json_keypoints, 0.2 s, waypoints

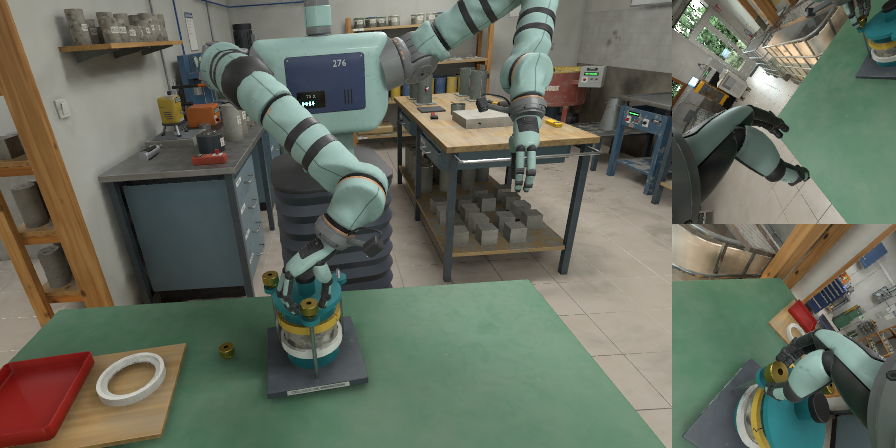R 535 -113 178, 0 0 -100, 1 -100 0, 31, tips 13 17 104, 20 61 106, 6 61 105. L 415 307 304, 0 0 -100, -94 33 0, 55, tips 13 -5 105, 20 -73 106, 5 -73 105. Base. Camera 1092 -128 574, -90 11 -42, 15 99 -7
{"right": {"points": [535.1, -112.6, 297.9, 535.1, -87.2, 177.9, 535.7, -138.3, 177.9], "thumb": [12.7, 17.5, 104.2], "index": [19.7, 61.3, 105.5], "middle": [5.5, 61.0, 105.5]}, "left": {"points": [415.3, 307.0, 423.6, 379.6, 319.7, 303.6, 450.7, 294.6, 303.5], "thumb": [12.7, -5.5, 104.7], "index": [19.7, -73.5, 105.6], "middle": [5.3, -73.4, 105.3]}, "base": [0.0, 0.0, 0.000]}

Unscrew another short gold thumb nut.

{"right": {"points": [535.2, -111.8, 298.0, 535.2, -90.7, 178.0, 535.8, -133.6, 178.1], "thumb": [12.7, 22.5, 105.2], "index": [19.6, 56.1, 105.7], "middle": [5.5, 56.3, 105.5]}, "left": {"points": [415.3, 308.3, 423.0, 379.1, 320.6, 303.1, 451.1, 295.9, 302.9], "thumb": [12.8, -5.1, 104.7], "index": [19.7, -73.7, 105.6], "middle": [5.3, -74.2, 105.3]}, "base": [0.4, 0.8, 0.001]}
